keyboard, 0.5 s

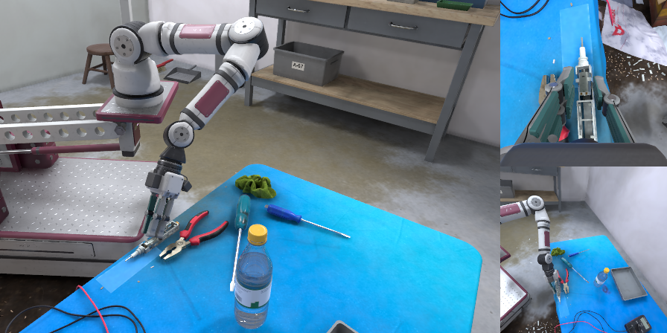R -213 634 717, -22 78 -59, -75 25 61, 26. Camera 680, 3 52 85, 100 -6 0

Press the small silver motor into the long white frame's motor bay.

> a2 f17 s3 k4 q2 l1
